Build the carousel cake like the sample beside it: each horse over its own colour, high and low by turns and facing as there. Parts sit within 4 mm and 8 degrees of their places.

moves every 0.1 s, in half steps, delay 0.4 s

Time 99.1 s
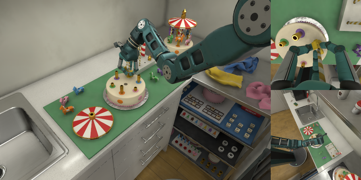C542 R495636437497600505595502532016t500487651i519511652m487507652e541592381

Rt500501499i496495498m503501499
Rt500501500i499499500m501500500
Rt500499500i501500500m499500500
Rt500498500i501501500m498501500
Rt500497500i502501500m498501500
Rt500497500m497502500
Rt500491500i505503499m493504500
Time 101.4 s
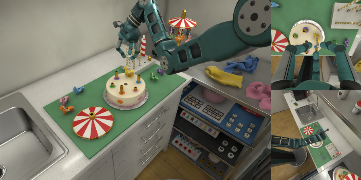C542 R495609438495600507595502530026t500479652i519511652m482510653e538587387

R517516588493580499500
R519522586496582499500
R516526579498578499500
R515528568498566499500
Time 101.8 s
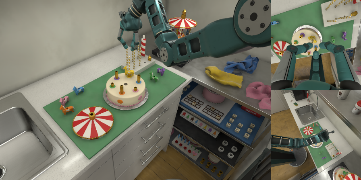C542 R497604448498600504600502498022t500481652i517510652m483510653e538581392

R510532551498548499500
R507530536501530498500
R504524521503514500500
R502516507
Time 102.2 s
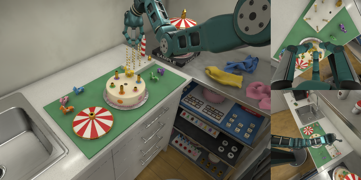C542 R501608465499600500584501446022t500481652i517510652m483510653e538575397

R502508501
hold
hold
R498512499
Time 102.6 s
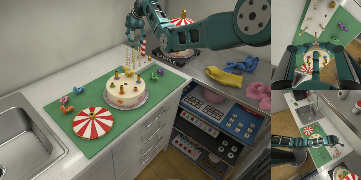C542 R502614471500600500572500431022t500481652i517510652m483510653e538572399

R498528496
R497544495
R498552496t500503500i498499500m503498500
R500544497t500505500i496498500m505497500
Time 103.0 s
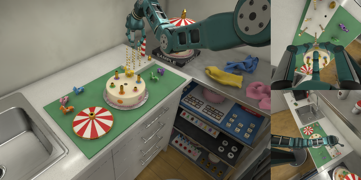C542 R502614471500600500572500431022t500481652i517510652m483510653e538572399

R500526500t500505500i496498500m505497500
R499510502t500505500i496498500m505497500
R500504500t500505500i496498500m505497500
Rt500505500i496498500m505497499
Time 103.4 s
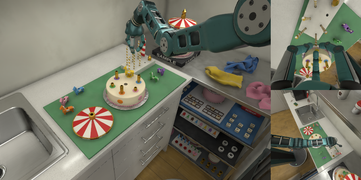C542 R502622471500600500572500431021t500481652i516510652m484509653e538575397

Rt500501500i499500500m505497499
Rt500502499i497499499m502499499
Rt500505497i493496496m505497497
R500498500t500509495i489493493m509495494
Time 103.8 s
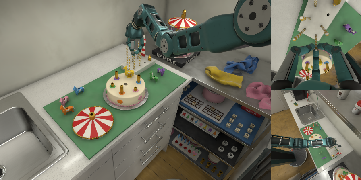C542 R502626470500600500572500431008t500488653i512507653m490506653e538575397

R500488500t500516491i480488486m518490487
R500478500t500519489i476486483m520488484
R500464500
R500456500m518490486
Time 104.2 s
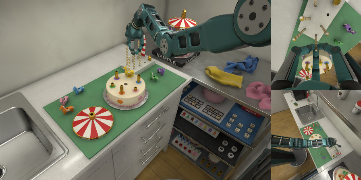C542 R502626470500600500572500431003t500490652i511506653m494503652e538576397

R498448499
R498442496498498499500m517490487
R493428487498492499500t500518489i478487484m518489485
R485416473500486500500t500520487i475486480m521488482
